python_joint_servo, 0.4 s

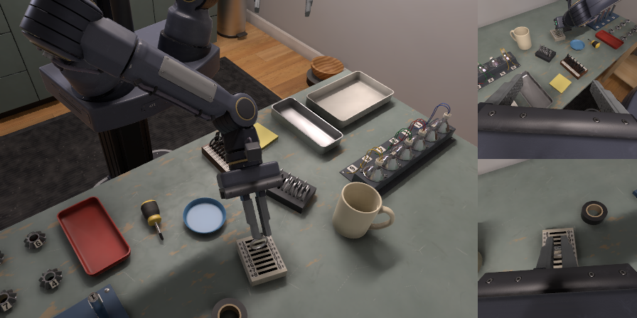R joints 11 55 29 90 65 -58 109, 668 -201 81, 68 -36 -64, -47 -88 0, 11. L joints 19 -14 -2 127 46 55 75, 370 200 283, 51 -67 -54, -81 -59 -2, 110. Torso joints 530. Camera 873 -530 666, -44 54 -72, 73 68 5
right.servo_j([0.185, 0.966, 0.503, 1.578, 1.129, -1.015, 1.909])
right.gripper.move(0.011)
left.servo_j([0.338, -0.250, -0.034, 2.208, 0.807, 0.961, 1.303])
left.gripper.move(0.110)
torso.move(0.530)

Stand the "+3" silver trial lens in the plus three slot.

right.servo_j([0.186, 0.980, 0.497, 1.573, 1.116, -1.013, 1.921])
right.gripper.move(0.000)
